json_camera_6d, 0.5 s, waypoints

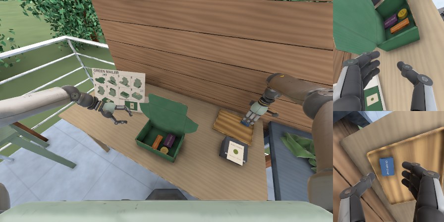R 575 52 769, 1 66 75, -72 53 -46, 62, tips 0 -41 145, 23 39 147, 0 39 147, -23 39 147. L -245 41 690, 77 42 48, -49 87 2, 39, tips 0 29 145, 23 -28 146, 0 -28 146, -23 -28 147. Base. Head 0 49. Camera 1463, 0 -66 -75
{"right": {"position": [0.575, 0.052, 0.769], "rotation": [0.699, 0.534, -0.476, -0.715, 0.526, -0.460], "gripper": 0.062, "thumb": [0.000, -0.041, 0.145], "index": [0.023, 0.039, 0.147], "middle": [0.000, 0.039, 0.147], "ring": [-0.023, 0.039, 0.147]}, "left": {"position": [-0.245, 0.041, 0.690], "rotation": [0.409, 0.254, -0.876, -0.492, 0.870, 0.023], "gripper": 0.039, "thumb": [0.000, 0.029, 0.145], "index": [0.023, -0.028, 0.146], "middle": [0.000, -0.028, 0.146], "ring": [-0.023, -0.028, 0.147]}, "base": [0.000, 0.000, 0.000], "head": [-0.001, 0.851]}

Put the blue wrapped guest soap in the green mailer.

{"right": {"position": [0.576, 0.081, 0.803], "rotation": [0.711, 0.520, -0.473, -0.703, 0.539, -0.464], "gripper": 0.053, "thumb": [0.000, -0.037, 0.144], "index": [0.023, 0.036, 0.146], "middle": [0.000, 0.036, 0.146], "ring": [-0.023, 0.036, 0.146]}, "left": {"position": [-0.245, 0.041, 0.690], "rotation": [0.409, 0.254, -0.877, -0.492, 0.870, 0.023], "gripper": 0.040, "thumb": [0.000, 0.030, 0.145], "index": [0.023, -0.028, 0.146], "middle": [0.000, -0.028, 0.146], "ring": [-0.023, -0.028, 0.146]}, "base": [0.000, 0.000, 0.000], "head": [-0.002, 0.852]}
